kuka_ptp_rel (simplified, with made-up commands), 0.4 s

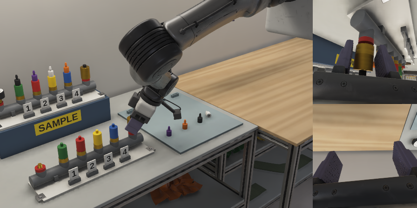R joints 72 52 -78 132 80 -96 78, 380 -202 1057, 0 0 -100, 0 100 0, 94. L joints 33 75 -82 123 15 -66 109, 346 416 842, 41 28 -86, -58 81 -1, 41. Torso joints 417. Base. Camera -408 1152 1428, 60 -67 -44, -75 -66 -1

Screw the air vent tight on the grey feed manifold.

L: PTP_REL {A1 3.42, A2 -1.32, A3 5.58, A4 -5.60, A5 28.38, A6 -3.34, A7 14.58}
